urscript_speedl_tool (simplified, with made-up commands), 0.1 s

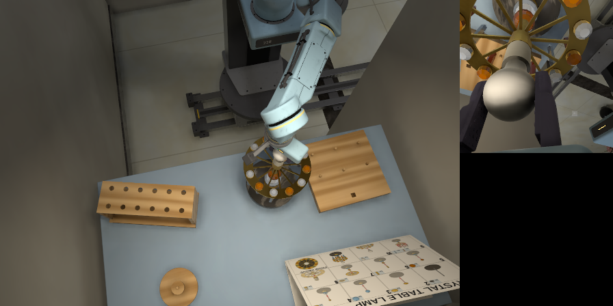R 103 872 338, -1 100 1, -79 -1 62, 43. Base. Camera 1947, -2 94 35, 100 2 0

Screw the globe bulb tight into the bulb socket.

speedl(in_tool([0.000, 0.000, 0.000, -0.03, 0.02, 0.00]), a=5)
rq_move(56)
set_base([0.000, 0.000, 0.00])
